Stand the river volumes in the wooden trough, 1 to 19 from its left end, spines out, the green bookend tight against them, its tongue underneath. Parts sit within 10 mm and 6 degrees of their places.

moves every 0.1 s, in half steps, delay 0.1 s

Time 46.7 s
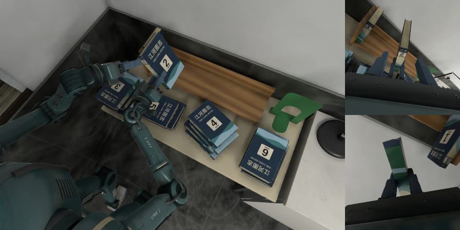C567 R480667366546503589427558537024e490681253 L461645361566545560573442463061e372673329

L539530533e512502493
L538524530
R498498500 L534522529
L520514518
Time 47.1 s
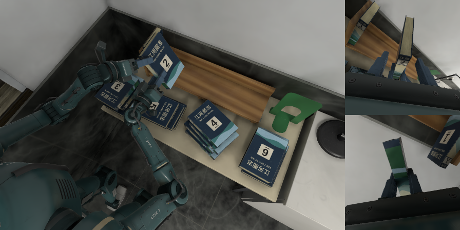C567 R480667366547503588427558537024e490681253 L470651368566545559573442463061e375673328

L507506506
hold
L498500500500500500460
L498498500500500500460
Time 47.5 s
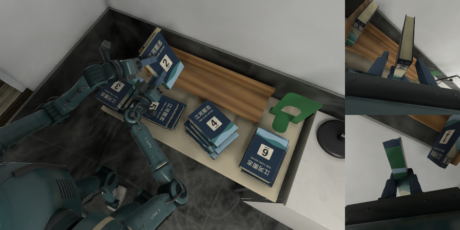C567 R480667366546503588427558537024e490681253 L471652369566545559573442463061e375673328

L500498500500500500460
L500498500500500500460
L500500500500500500460
L498500500500500500466
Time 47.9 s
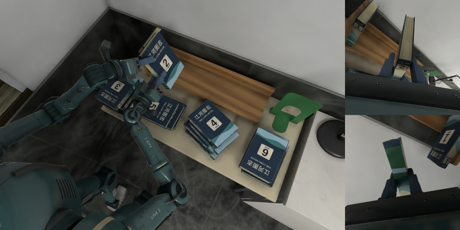C567 R480667366546503589427558537024e490681253 L471652369566545559573442463025e375672328

hold
hold
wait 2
R500498500502500500512
hold
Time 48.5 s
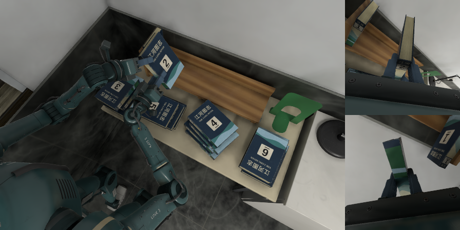C567 R480667366546503589427558537024e490681253 L470652369566545559573442463023e375673328

hold
hold
R493502486500500500526
R482502465
